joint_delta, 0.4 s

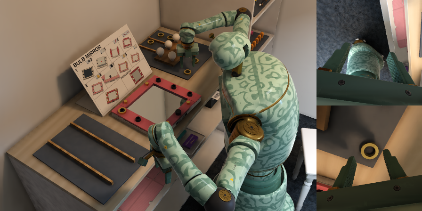R joints 86 109 -72 130 -118 101 75, 335 -468 845, 0 0 -100, -100 -10 0, 52. L joints 121 73 -87 127 147 -125 -52, 425 315 930, 1 0 -100, 49 -87 1, 72. Torso joints 171. Base. Camera 335 1131 2029, 8 -73 -68, -100 -6 -5

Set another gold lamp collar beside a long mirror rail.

R484489442501489420547500 B500500500
